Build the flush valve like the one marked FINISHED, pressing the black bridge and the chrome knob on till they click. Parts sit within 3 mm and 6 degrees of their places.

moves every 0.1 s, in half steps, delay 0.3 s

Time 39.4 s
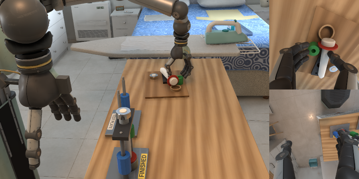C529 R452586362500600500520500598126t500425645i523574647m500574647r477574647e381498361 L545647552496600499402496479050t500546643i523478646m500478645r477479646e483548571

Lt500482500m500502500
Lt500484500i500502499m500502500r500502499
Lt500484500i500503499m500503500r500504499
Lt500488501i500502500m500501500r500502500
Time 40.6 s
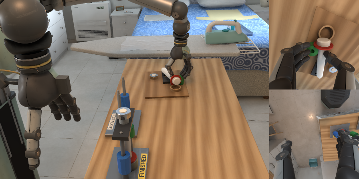C529 R452586362500600500520500598126t500425645i523574647m500574647r477574647e381498361 L546647551497600499402497478036t500536642i523480646m500482645r477480646e482548571

hold
hold
hold
hold
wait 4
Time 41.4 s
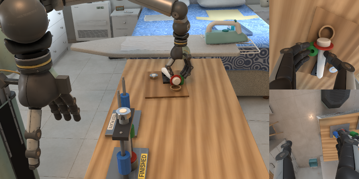C529 R452586362500600500520500598126t500425645i523574647m500574647r477574647e381498361 L546647551497600499402497478037t500536642i523479646m500481645r477480646e482548572

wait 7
L505516508
L503492508
L500452504t500496502i500501500m500500501r500501500
L492412499t500495501i500502500m500502500r500502500
L485388493t500495500i500503500m500503500r500503500
L481386488500504498500t500494500i500504500m500504500r500504500e488438505
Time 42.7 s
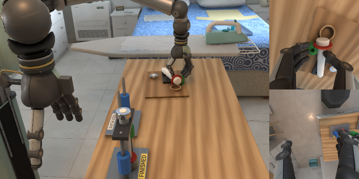C529 R454586362499600500520500598126t500425645i523574647m500574647r477574647e381498361 L547645552498600500402498478037t500534643i523479646m500479646r477480646e482546573

L481390484502516500500t500500501i500500501m500501501r500501501e487424491
L480396478502528500500t500498501i500502501m500503501r500502501e487422483
L475402470502532502500t500495501e482426481
L467404463500534502500t500491500m500502500r500501500e478422478
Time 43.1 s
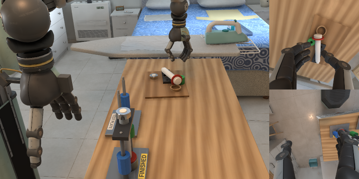C529 R453586362500600500520500598126t500425645i523574647m500574647r477574647e380498361 L544622550500600500402500481029t500529644i523482646m500482646r477483646e479534579

L456412451500534500500t500494500r500501500e476424478
L447422442502534500500t500494499i500504499m500504499r500504499e478438478
L442442431502534500500t500500501i500501500m500501500r500500499e480446472
L439462423500534502500t500497500m500499500r500499500e483456469
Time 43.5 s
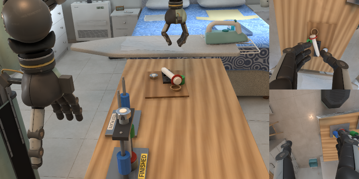C529 R454586362499600500520500598126t500425645i523574647m500574647r477574647e380498361 L539601543500600501400500505023t500524645i523484647m500484647r477484647e474517576

L435484417500534502500t500500501m500499500r500499500e492472473
L435500415500532502500t500494498i500503499m500503499r500503499e502486474
L433512415500532502500t500499500i500499500m500499500r500499500e507494469
L433518415500534500500i500499500m500499500r500499500e509498465
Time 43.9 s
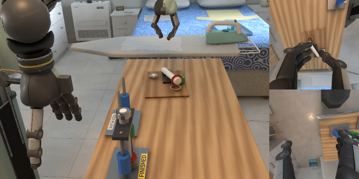C529 R453586362499600500520500598126t500425645i523574647m500574647r477574647e380498361 L526589527501600502405500531019t500521645i523485646m500485647r477485646e468504572

L433522415500534500500t500495499i500501500m500502500r500501500e511500459
L435520417500534502500t500490496i500505498m500505498r500505498e512502453
L435520415500534502500t500488496i500506498m500506498r500506498e512502447
L435522417500532500500t500502501i500498501m500498501r500498501e509502443
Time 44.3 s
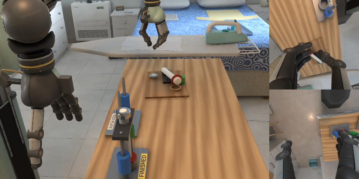C529 R453586362499600500520500598126t500425645i523574647m500574647r477574647e380498361 L512592508501600502416499554017t500519644i523485646m500485646r477485646e469501566

R498498502 L435522417498532500500m500495502e509502439
L433520417498534502500i500495502e506504433
L433520415500534502500e504504425
L435522417500532500500m500499500e502508422
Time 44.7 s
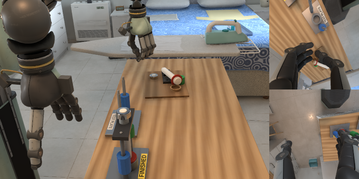C529 R453586362499600500520500598126t500425645i523574647m500574647r477574647e380498361 L499597489501600503432498573007t500512642i523488646m500488646r477488645e471501555

L439526423500532500500e506520427
L446532432500528502500
L464536457498516502500
L484532481498506500500
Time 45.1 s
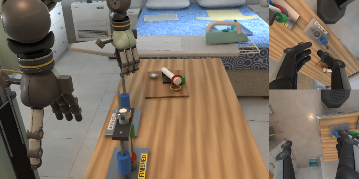C529 R453586362499600500520500598126t500425645i523574647m500574647r477574647e380498361 L485602470501600503452498588016t500517644i523485647m500484647r477485647e471502539

L494520499
hold
hold
hold
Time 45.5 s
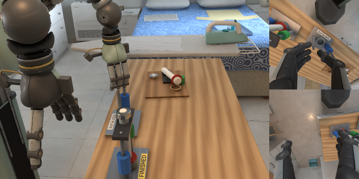C529 R453586362499600500520500598126t500425645i523574647m500574647r477574647e380498361 L479609461500600503462497592016t500518644i523485647m500484647r477485647e473507529

L498478504t500502501i500497500m500498500r500497500
L501460510t500506501i500494500m500494500r500494500
L513462533500508500500t500509500i500491500m500491500r500491500
L525478556498518500500t500511500i500489500m500489500r500489500
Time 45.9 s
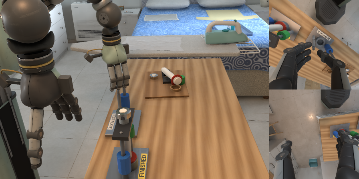C529 R453586362499600500520500598126t500425645i523574647m500574647r477574647e380498361 L479609461500600503462497592016t500518644i523485647m500484647r477485647e473507529

L534498575496528498500t500512500i500488500m500488500r500488500e502490570
L539516585496534498500t500510500e502496574
L542524589496538498500e504504576
L541526587496538498500e504510574
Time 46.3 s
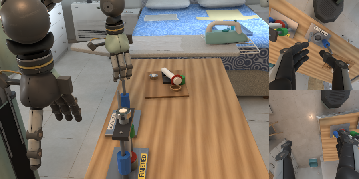C529 R453586362500600500520500598126t500425645i523574647m500574647r477574647e380498361 L482602469501600501471499596034t500526645i523475647m500475647r477475647e472504536

L539526587498536498500e500512572
L540526589498538498500r500499500e496514571
L542524589498538496500e496518573
L542526589496538496500e498534578
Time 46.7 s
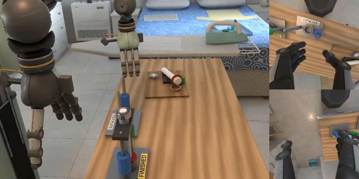C529 R453586362499600500520500598126t500425645i523574647m500574647r477574647e380498361 L492608488501600498498502600048t500534645i523468647m500468647r477468647e473504554

L541526587498538496500e501550580
L542528589498538496500e496554579
L541526587498536496500e492554575
L542526589498538494500e488556571
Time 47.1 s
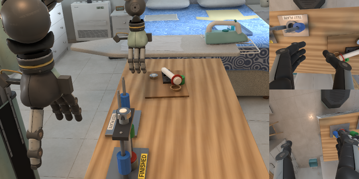C529 R453586362500600500520500598126t500425645i523574647m500574647r477574647e380498361 L501614507502600495526505596049t500534645i523468647m500468647r477468647e472508571

L540526589498538494500e483550564
L539524585498538494500e482538552
L541524587498538494500e482540548
L541526587499538492500e481534540
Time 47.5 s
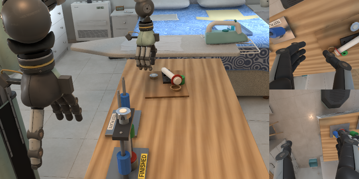C529 R453586362499600500520500598126t500425645i523574647m500574647r477574647e380498361 L510620526503600491552506585049t500534645i523468647m500468647r477468647e469520588

L541528587499538492500e483534534
L541524585498538494500e486532527
L539524587498538494500e488536525
L539526585499538492500e492532519
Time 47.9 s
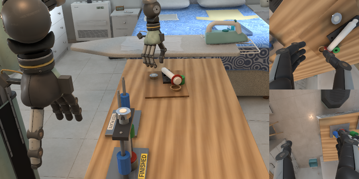C529 R453586362499600500520500598126t500425645i523574647m500574647r477574647e380498361 L519626544504599488574505567049t500534645i523468647m500468647r477468647e465529599

L537534581499536492500
L534536571499534492500
L522538550500522494500e504530502
L510532523
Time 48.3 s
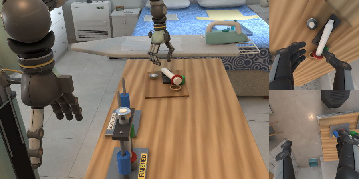C529 R453586362500600500520500598126t500425645i523574647m500574647r477574647e380498361 L528632563504599485590503543049t500534645i523468647m500468647r477468647e462536605

L501520508
hold
hold
hold
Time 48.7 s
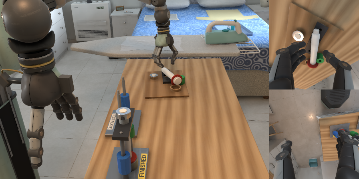C529 R453586362499600500520500598126t500425645i523574647m500574647r477574647e380498361 L532640572505598483595500531049t500534645i523468647m500468647r477468647e462541606

hold
hold
L500522502500502500500t500496500i500504500m500504500r500504500
L500544502t500493500i500507500m500507500r500507500
L498548502t500490500i500511500m500510500r500510500
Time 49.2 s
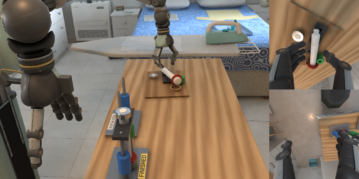C529 R453586362499600500520500598126t500425645i523574647m500574647r477574647e380498361 L532640572505598484595500531049t500534645i523468647m500468647r477468647e462542606

L498538500t500488500i500512500m500512500r500511500
L498522500t500488500i500511500m500512500r500512500
Lt500497499i500502499m500502499r500502499
Lt500493498i500503499m500503499r500503499
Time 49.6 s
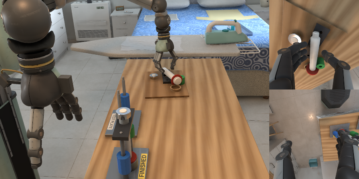C529 R453586362499600500520500598126t500425645i523574647m500574647r477574647e380498361 L532648572505599484595500530039t500529645i523474647m500473647r477473647e464545605

Lt500489496i500506498m500505498r500504498
Lt500487495i500507498m500506498r500506498
Li500508498m500507498r500507498
Lt500488496
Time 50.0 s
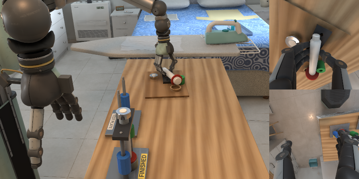C529 R453586362499600500520500598126t500425645i523574647m500574647r477574647e380498361 L532651572505598484595500530025t500523645i523480647m500480647r477480646e464546604

hold
hold
L496478500
L494458500
L494446500
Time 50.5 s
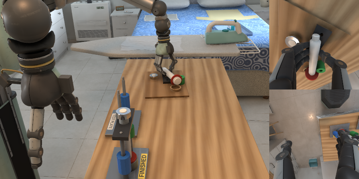C529 R453586362499600500520500598126t500425645i523574647m500574647r477574647e380498361 L532651572505599484595500530023t500521644i523481647m500480646r477480646e464546604

L494444500498498500500
L496456500492486503500
L496472500486472505500
L496478500485468507500
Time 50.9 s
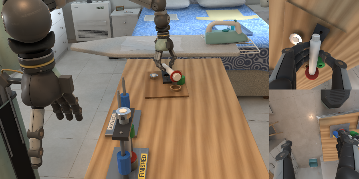C529 R453586362499600500520500598126t500425645i523574647m500574647r477574647e380498361 L532644572505599484595500531023t500521644i523481647m500481646r477481646e462543606

L496478500483468507500
L496478500483468507500
L494480499483468507500
L496480496483468509500
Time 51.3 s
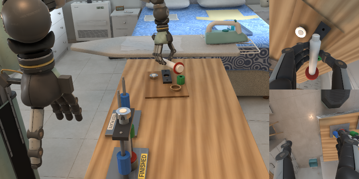C529 R453586362499600500520500598126t500425645i523574647m500574647r477574647e380498361 L531636572506597475587507548023t500521644i523481647m500481646r477481646e458543610

L496480494483468511500
L496480494483468511500
L493480493483470511500
L493480493483470511500
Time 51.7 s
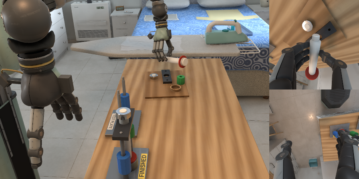C529 R453586362499600500520500598126t500425645i523574647m500574647r477574647e380498361 L531632571507593465572520566023t500521644i523481647m500481646r477481646e455544613

L493482493481470514500
L493484491481472516500
L495484488483472515500e495500506
L495484488483472515500
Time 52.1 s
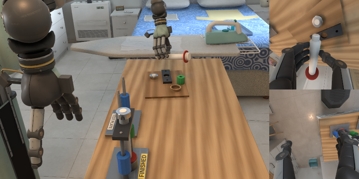C529 R453586362499600500520500598126t500425645i523574647m500574647r477574647e380498361 L530628570508590456555533577023t500521644i523481647m500481646r477481646e452546615

L493482487481472516500
L493484487481472518500
L493486487483474517500
L493488487483474517500
